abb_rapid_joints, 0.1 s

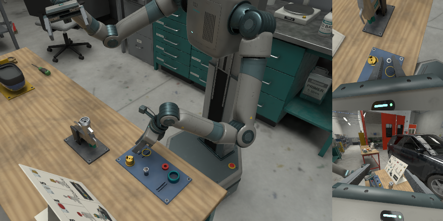R joints 50 27 -4 96 -81 85 -25, 670 -160 464, 22 96 -19, 96 -25 -15, 128. L joints 19 22 -18 113 42 -91 161, 592 157 45, 34 -41 -85, -77 -64 0, 31. Torso joints 787. Base. Camera 921 822 889, -44 -61 -66, -82 58 1
T_ROB_R: MoveAbsJ [50.5,26.7,-4.3,95.8,-80.5,85.4,-24.6], vmax, fine, tool0;
T_ROB_R: g_MoveTo 128.0;
T_ROB_L: MoveAbsJ [18.8,22.2,-17.7,112.9,42.5,-91.3,161.3], vmax, fine, tool0;
T_ROB_L: g_MoveTo 31.1;
Set_torso [787.4];
Set_base [0.0,0.0,0.0];

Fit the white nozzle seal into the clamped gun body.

T_ROB_L: MoveAbsJ [18.6,21.7,-18.2,112.2,41.8,-90.6,161.1], vmax, fine, tool0;
Set_base [0.1,-0.1,0.0];
